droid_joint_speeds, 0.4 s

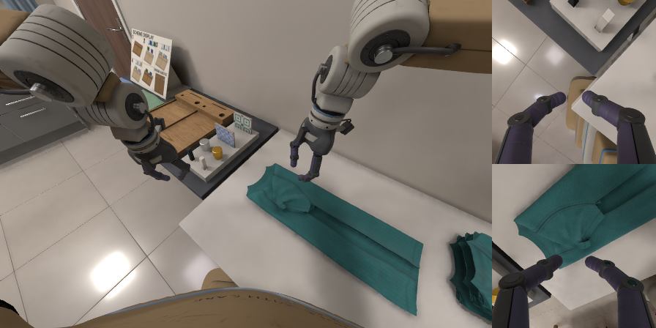R joints 118 13 -101 95 -78 27 -26, 385 -107 157, -3 9 -100, -94 -33 0, 28, tips 0 -23 146, 0 22 146. L joints 118 34 -99 128 -83 12 -78, 352 228 132, 15 2 -99, 15 -99 0, 20, tips 0 19 146, 0 -18 146. Torso joints 430. Base. Head 5 49. Camera 106 9 495, 65 5 -76, 8 -100 0

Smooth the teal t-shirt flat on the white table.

[0.06, -0.07, -0.13, -0.09, 0.07, 0.05, -0.09, 0.61, 0.000, -0.025, -0.001, 0.000, 0.028, 0.000, 0.06, -0.05, -0.10, -0.04, 0.13, 0.02, 0.22, 0.62, 0.000, 0.037, 0.000, 0.000, -0.037, 0.000, 0.001, 0.000, 0.000, 0.000, 0.00, 0.00]
